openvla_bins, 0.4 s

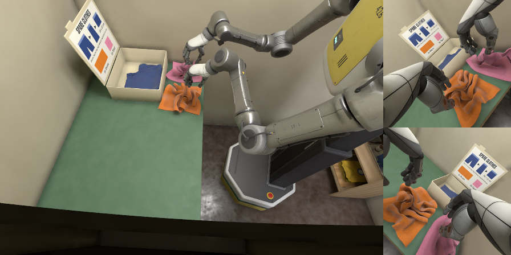R 9 -360 1018, -9 50 86, -98 9 -16, 31, tips 15 27 134, 24 74 135, 7 74 136, -11 74 131. L 20 -220 935, -9 48 87, 93 34 -9, 30, tips 15 -27 134, 25 -74 135, 6 -74 136, -11 -74 132. Base. Camera 1654, 3 -50 -87

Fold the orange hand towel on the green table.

128 128 128 128 128 128 76 128 128 128 128 128 128 128 128 128 128 128 128 128 128 128 128 128 128 75 128 128 128 128 128 128 128 128 128 128 128 128 82 112 133
